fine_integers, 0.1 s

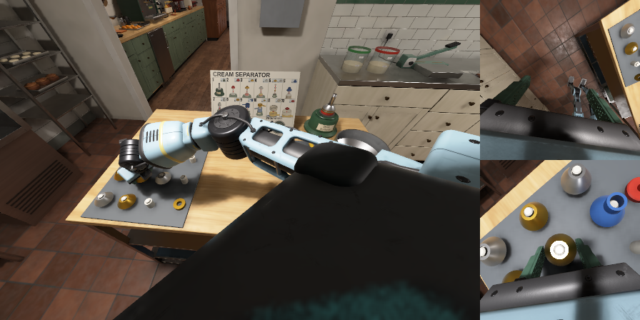R 679 4 869, 48 13 -86, 28 -96 1, 59. L 472 410 1160, 0 0 -100, 0 -100 0, 110. Base. Head -40 48. Camera 137 -51 1381, 51 -43 -74, -64 -77 0
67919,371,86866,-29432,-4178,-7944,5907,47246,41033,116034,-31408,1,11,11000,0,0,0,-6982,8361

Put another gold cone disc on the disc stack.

67931,231,89266,-29430,-4184,-7960,5318,47264,41049,116036,-31408,1,10,11000,8,-3,0,-6980,8361
